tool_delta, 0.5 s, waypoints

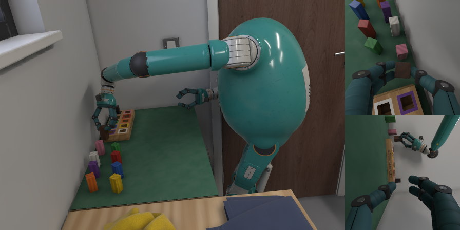R -9 527 1355, -95 -2 -30, 2 -100 0, 23, tips 0 -20 146, 12 19 147, -12 20 147. L -352 517 1087, -16 84 -52, -96 -1 28, 23, tips 0 21 145, 12 -20 146, -12 -20 146. Base. Camera 1415, -4 41 91, 100 10 0

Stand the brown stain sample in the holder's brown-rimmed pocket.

R500500500500500500501t500499501i500500500m500500500 L415532424463500558486t500487496i500509497m500509497 B500500500
